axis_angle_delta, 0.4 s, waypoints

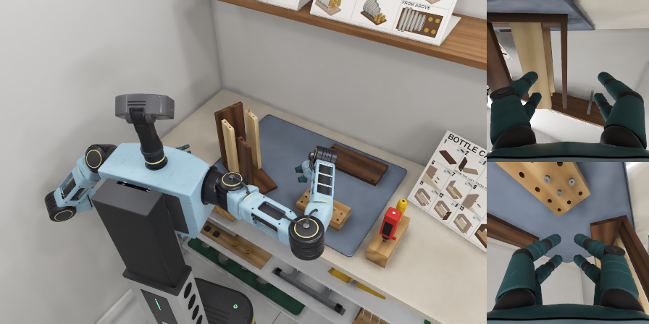R 363 -393 171, 40 32 -86, -58 81 3, 18, tips 18 -17 131, 19 17 131, -19 17 131, -19 -17 131. L 363 89 118, 81 -59 0, 59 81 0, 86, tips 19 51 131, 19 -51 131, -19 -51 131, -19 51 131. Base. Camera -655 -645 1291, 63 32 -71, 37 -92 -8

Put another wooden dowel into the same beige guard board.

right position: -5.2 -9.6 -7.1; rotation: -0.24 0.01 -0.97 6.2; gripper: 1.8; thumb: 0.0 0.0 0.0; index: 0.0 0.0 0.0; middle: 0.0 0.0 0.0; ring: 0.0 0.0 0.0
left position: 0.0 0.0 0.0; rotation: 0.14 0.51 0.85 0.1; gripper: 8.6; thumb: 0.0 0.0 0.0; index: 0.0 0.0 0.0; middle: 0.0 -0.1 0.0; ring: 0.0 0.0 0.0
base: 0.0 0.0 0.0
